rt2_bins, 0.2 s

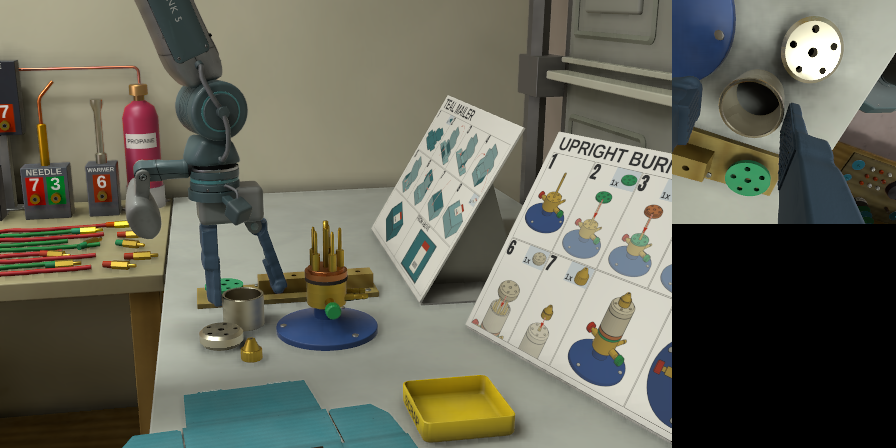R 525 -44 45, 0 0 -100, -95 31 0, 69. Base. Camera 97 -1012 427, 52 82 -26, 84 -54 -1

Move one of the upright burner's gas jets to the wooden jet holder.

0 132 124 147 128 128 143 173 128 128 128
